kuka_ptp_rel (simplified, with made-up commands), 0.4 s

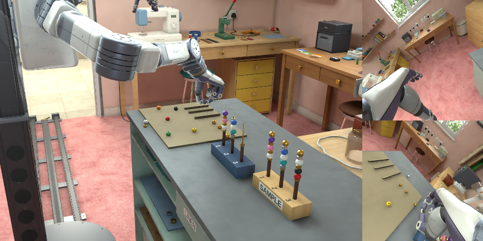R joints 57 74 -72 117 56 -50 36, 512 -305 144, 0 0 -100, 96 27 0, 2, tips 18 34 106, 19 57 108, 7 45 64, -10 42 58, -22 42 52. L joints 80 74 -51 117 69 -96 52, 500 375 385, 0 0 -100, -96 -29 0, 96, tips 15 12 123, 21 -106 124, 4 -106 125, -13 -107 122, -28 -104 102. Torso joints 760. Base. Camera -22 -1452 591, 33 87 -37, 93 -36 0

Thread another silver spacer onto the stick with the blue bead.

R: PTP_REL {A1 2.54, A2 7.94, A3 3.78, A4 -7.11, A5 18.83, A6 1.33, A7 -20.61}
R: GRIP(0.0)
R: SET_thumb({thumb_x -1.1, thumb_y -0.7, thumb_z 1.0})
R: SET_index({index_x -0.5, index_y -0.3, index_z -1.3})
R: SET_ring({ring_x 0.2, ring_y 0.8, ring_z -0.9})
